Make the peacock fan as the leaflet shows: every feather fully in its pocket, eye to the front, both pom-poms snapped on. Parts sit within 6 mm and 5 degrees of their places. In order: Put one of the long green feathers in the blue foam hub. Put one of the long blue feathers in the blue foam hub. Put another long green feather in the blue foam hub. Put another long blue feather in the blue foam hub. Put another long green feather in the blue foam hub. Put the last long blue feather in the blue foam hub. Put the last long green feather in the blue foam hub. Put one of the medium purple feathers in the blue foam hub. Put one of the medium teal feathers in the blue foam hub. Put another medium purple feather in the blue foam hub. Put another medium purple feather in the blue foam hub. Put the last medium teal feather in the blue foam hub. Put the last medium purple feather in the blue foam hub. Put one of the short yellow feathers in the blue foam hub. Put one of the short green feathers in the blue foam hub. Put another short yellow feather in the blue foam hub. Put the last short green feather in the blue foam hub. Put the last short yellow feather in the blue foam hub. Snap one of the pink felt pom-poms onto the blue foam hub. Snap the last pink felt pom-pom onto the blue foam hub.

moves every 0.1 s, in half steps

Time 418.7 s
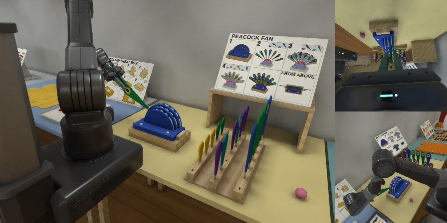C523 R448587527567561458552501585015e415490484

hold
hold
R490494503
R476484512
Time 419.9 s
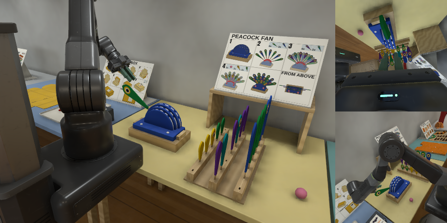C523 R460573518564566460563485576015e424474473

R581472431528520504500
R581476429526520504500
R582480426525522505500
R581484425525522505500
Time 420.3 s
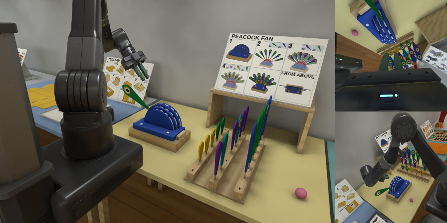C523 R478568503556575465575473561015e436460459

R579488425525522505500
R578490421523522506500
R578494419523522506509
R578498419523522506500
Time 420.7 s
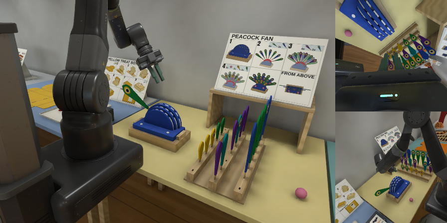C523 R495566487546584471585468542015e447452444

R576500420521522506500
R573500419519522507500
R573502417519522507500
R573504417519524507500
